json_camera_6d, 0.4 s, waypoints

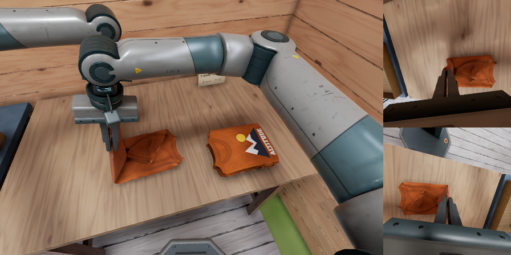R -226 51 505, -25 66 71, -93 5 -37, 6. L -273 -71 604, -25 66 71, 93 -5 37, 5. Base. Camera 1440, 0 -63 -78
{"right": {"position": [-0.226, 0.051, 0.505], "rotation": [0.280, 0.747, -0.602, -0.927, 0.049, -0.371], "gripper": 0.006}, "left": {"position": [-0.273, -0.071, 0.604], "rotation": [-0.283, -0.748, 0.601, 0.927, -0.052, 0.371], "gripper": 0.005}, "base": [0.000, 0.000, 0.000]}

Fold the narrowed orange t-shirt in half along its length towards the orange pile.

{"right": {"position": [-0.186, 0.052, 0.524], "rotation": [0.280, 0.746, -0.605, -0.899, -0.017, -0.438], "gripper": 0.006}, "left": {"position": [-0.233, -0.072, 0.624], "rotation": [-0.283, -0.750, 0.598, 0.897, 0.014, 0.442], "gripper": 0.000}, "base": [0.000, 0.000, 0.000]}
